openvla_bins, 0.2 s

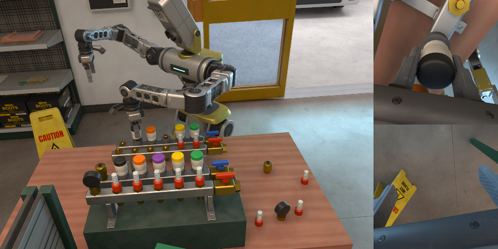R -498 -258 1669, 5 84 54, 13 53 -84, 110. L -222 33 1398, 5 84 54, -31 -50 81, 40. Base. Camera 1759, -5 -84 -54

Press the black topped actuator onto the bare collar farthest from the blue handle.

128 128 128 128 128 128 255 128 131 130 128 128 128 70 128 128 128
